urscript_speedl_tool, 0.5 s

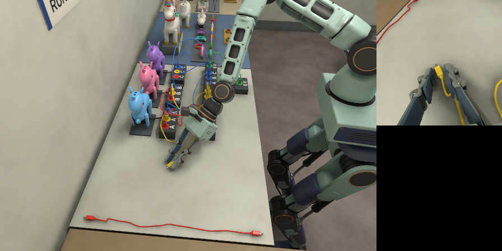R -45 726 575, -58 70 -42, -58 0 81, 24. Base. Camera 749, 0 70 72, 100 -1 0

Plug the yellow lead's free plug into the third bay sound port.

speedl(in_tool([0.000, 0.000, -0.002, 0.00, 0.00, -0.02]), a=5)
rq_move(255)
set_base([0.000, 0.000, 0.000])
